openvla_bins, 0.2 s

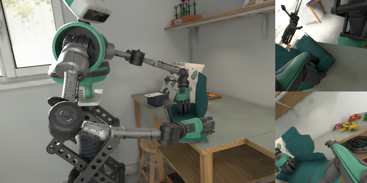R 230 134 864, 17 10 98, 98 -15 -15, 96, tips 15 -36 106, 21 130 107, 4 131 108, -13 131 104, -31 125 84. L 254 114 1167, 14 93 35, 31 -38 87, 4, tips 18 -37 124, 21 -57 124, 8 -55 122, -13 -55 121, -28 -56 109. Base. Camera 422, -9 -97 -23

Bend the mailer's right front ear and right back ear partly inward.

135 137 142 133 125 127 255 128 128 128 128 128 128 128 128 128 128 128 128 128 128 128 128 128 128 128 128 128 0 128 128 128 128 128 128 128 128 128 128 128 128 128 128 128 128 128 128
